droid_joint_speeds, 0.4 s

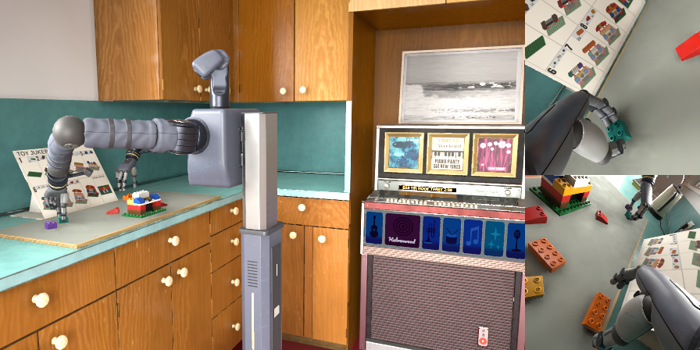R joints 85 23 -95 32 130 -82 -92, 662 -202 68, 0 0 -100, -11 99 0, 85, tips 15 -3 124, 24 97 126, 6 97 125, -10 40 66, -22 39 60. L joints 100 57 -122 97 90 -28 4, 576 261 34, 0 0 -100, -81 58 0, 26, tips 16 -25 124, 24 -66 125, 6 -66 126, -9 -40 60, -21 -40 54. Torso joints 744. Base. Camera -809 1490 413, 42 -90 -13, -91 -42 -1

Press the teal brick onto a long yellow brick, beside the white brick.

[0.00, 0.01, 0.00, 0.01, 0.00, 0.00, 0.00, 0.12, 0.000, 0.000, 0.000, 0.000, 0.000, 0.000, 0.000, 0.000, 0.000, 0.000, 0.000, 0.000, 0.000, 0.000, 0.000, 0.21, 0.05, -0.01, 0.11, 0.06, -0.16, 0.05, 0.88, 0.000, 0.000, 0.000, 0.000, 0.000, 0.000, 0.000, 0.000, 0.000, 0.000, -0.002, -0.004, -0.002, -0.002, -0.006, 0.000, 0.000, 0.000, 0.000]
